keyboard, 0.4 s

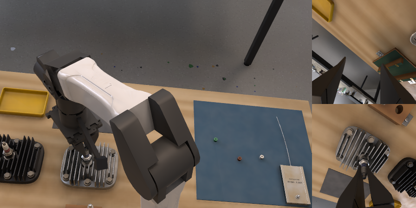R -67 760 379, 0 100 0, -79 0 -62, 11. L -488 712 496, 21 85 48, -88 38 -29, 75. Camera 832, 10 82 57, 99 -12 0

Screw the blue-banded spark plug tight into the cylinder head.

R> a1 e51 x3
